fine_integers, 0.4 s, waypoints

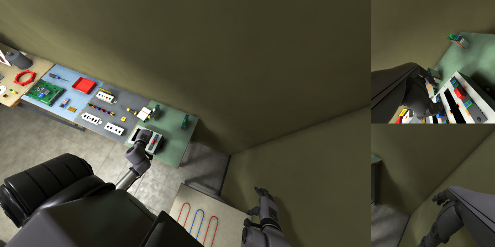R 284 -313 1120, 0 0 -100, 100 0 0, 96, tips 15 -12 123, 26 105 124, 5 106 125, -16 106 122, -40 102 103. L 235 357 1016, 0 37 -93, -98 -20 -8, 21, tips 15 -21 124, 23 -71 125, 5 -43 74, -11 -40 66, -27 -38 59. Base. Camera 206 31 1809, 30 21 -93, 57 -82 0
28399,-31304,112042,-22207,-22219,-12,9600,1500,-1203,12307,2592,10542,12444,500,10633,12533,-1610,10618,12174,-3972,10202,10319,23540,35661,101606,-22049,17617,3393,2099,1470,-2127,12398,2266,-7115,12503,500,-4336,7394,-1134,-4043,6572,-2705,-3763,5925,0,0,0

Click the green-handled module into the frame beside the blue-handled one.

28344,-31180,111979,-22210,-22216,5,9600,1499,-1201,12307,2591,10539,12445,500,10631,12533,-1610,10615,12175,-3972,10200,10320,23481,35814,101643,-22044,17625,3375,2093,1420,-2098,12398,2290,-7118,12501,500,-4321,7336,-1151,-4041,6583,-2746,-3821,5946,-6903,9109,-2205
